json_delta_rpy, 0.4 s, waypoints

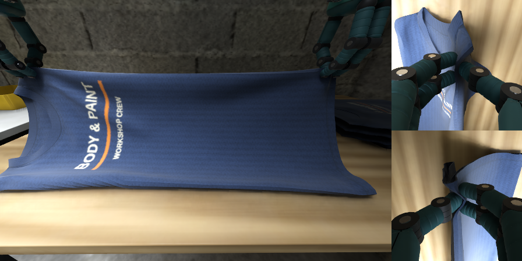R 486 -266 186, 0 0 -100, -100 -1 0, 0, tips 0 -3 145, 12 10 146, -12 10 146. L 485 343 185, 0 0 -100, 100 1 0, 0, tips 0 11 146, 12 -7 147, -12 -6 146. Base. Head 0 28. Camera 195 0 199, 88 0 -47, 0 -100 0

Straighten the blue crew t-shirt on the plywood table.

{"right": {"position": {"x": -38.8, "y": -0.6, "z": 30.7}, "rotation": {"roll": 0.1, "pitch": -0.1, "yaw": 0.0}, "thumb": {"thumb_x": 0.0, "thumb_y": 22.1, "thumb_z": -13.8}, "index": {"index_x": 0.0, "index_y": -17.0, "index_z": -8.0}, "middle": {"middle_x": 0.0, "middle_y": -18.2, "middle_z": -8.4}}, "left": {"position": {"x": -38.8, "y": -0.1, "z": 32.3}, "rotation": {"roll": 0.1, "pitch": 0.2, "yaw": -0.3}, "thumb": {"thumb_x": 0.0, "thumb_y": -25.5, "thumb_z": -14.7}, "index": {"index_x": 0.0, "index_y": 20.3, "index_z": -10.2}, "middle": {"middle_x": 0.0, "middle_y": 19.1, "middle_z": -9.7}}, "base": {"forward": -0.2, "left": -0.1, "turn_left": 0.0}, "head": {"pan": 0.4, "tilt": 0.0}}
